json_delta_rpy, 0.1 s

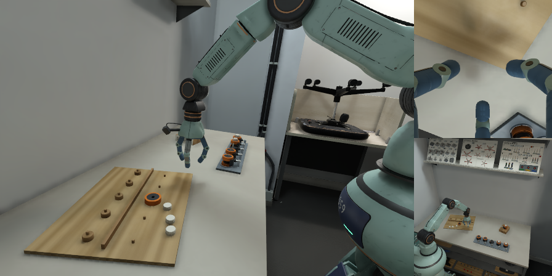R 558 -126 96, -1 0 -100, 13 -99 0, 59, tips 0 -37 147, 32 19 147, -33 18 147. Base. Camera 341 527 391, 23 -93 -29, -96 -26 9

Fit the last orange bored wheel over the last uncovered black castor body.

{"arm": {"position": {"x": 8.2, "y": 22.6, "z": -1.1}, "rotation": {"roll": -0.2, "pitch": 0.1, "yaw": 0.9}}}
